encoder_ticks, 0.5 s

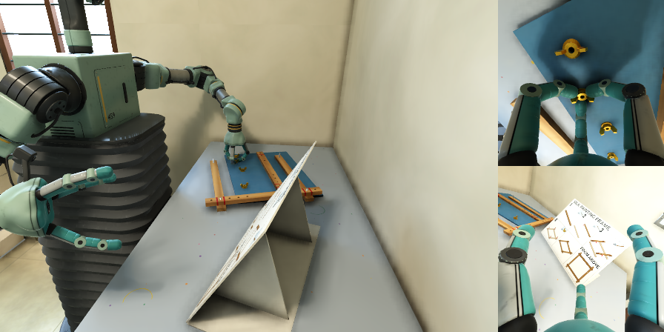R joints -35 27 64 132 -82 71 -155, 294 -396 244, 86 50 -7, 50 -86 -4, 142, tips 0 -82 147, 71 41 147, -71 41 147. L joints 82 63 -107 113 -127 82 55, 407 342 7, 0 0 -100, 90 43 0, 15, tips 0 17 132, 12 -7 131, -13 -8 132. Torso joints 381. Base. Camera 583 -795 500, -9 91 -41, 99 11 1
1645,2361,2777,3549,1109,2854,282,142,0,-82,147,71,41,147,-71,41,147,2977,2770,830,3337,600,2975,2677,15,0,17,132,12,-7,131,-13,-8,132,381,0,0,2048

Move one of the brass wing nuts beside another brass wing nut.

1645,2361,2777,3549,1110,2854,281,142,0,-82,147,71,41,147,-71,41,147,3030,2769,846,3373,614,3043,2671,0,0,12,129,5,-3,127,-4,-3,125,381,0,0,2048
